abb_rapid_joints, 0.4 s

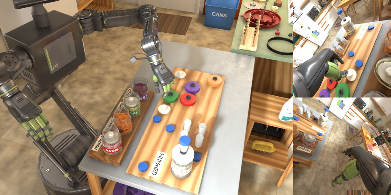R joints 53 83 -12 128 88 -97 39, 359 -351 281, 0 0 -100, 100 0 0, 96, tips 15 -12 123, 21 106 124, 4 106 125, -13 107 122, -28 104 102. L joints 93 48 -90 106 68 -63 44, 533 155 142, 1 -1 -100, -94 34 -1, 13, tips 15 -27 124, 15 -67 125, 7 -44 74, -10 -40 66, -22 -39 60. Torso joints 376. Base. Camera 1018 -668 991, -42 61 -68, 83 56 0
T_ROB_R: MoveAbsJ [53.2,83.4,-12.2,127.6,87.5,-97.1,39.1], vmax, fine, tool0;
T_ROB_R: g_MoveTo 96.0;
T_ROB_R: Set_thumb [14.9,-12.0,123.1];
T_ROB_R: Set_index [21.1,105.6,124.2];
T_ROB_R: Set_middle [3.9,106.3,125.3];
T_ROB_R: Set_ring [-12.5,106.7,121.6];
T_ROB_R: Set_little [-28.2,104.4,102.2];
T_ROB_L: MoveAbsJ [93.1,48.4,-89.9,106.3,67.7,-63.0,44.1], vmax, fine, tool0;
T_ROB_L: g_MoveTo 13.2;
T_ROB_L: Set_thumb [15.3,-26.9,124.3];
T_ROB_L: Set_index [14.9,-66.6,125.0];
T_ROB_L: Set_middle [6.6,-43.6,73.9];
T_ROB_L: Set_ring [-10.0,-40.1,65.8];
T_ROB_L: Set_little [-21.5,-38.7,59.9];
Set_torso [376.2];
Set_base [0.0,0.0,0.0];

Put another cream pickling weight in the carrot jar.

T_ROB_R: MoveAbsJ [52.2,84.3,-12.1,127.9,87.6,-95.8,39.2], vmax, fine, tool0;
T_ROB_L: MoveAbsJ [86.3,51.9,-92.5,104.4,63.1,-54.7,40.7], vmax, fine, tool0;
T_ROB_L: g_MoveTo 12.8;
T_ROB_L: Set_thumb [15.2,-27.0,124.3];
T_ROB_L: Set_index [14.7,-66.3,124.9];
T_ROB_L: Set_middle [6.6,-43.7,74.1];
T_ROB_L: Set_ring [-10.0,-40.2,65.8];
T_ROB_L: Set_little [-21.3,-38.6,59.9];
Set_torso [378.8];
Set_base [-0.1,0.0,0.0];
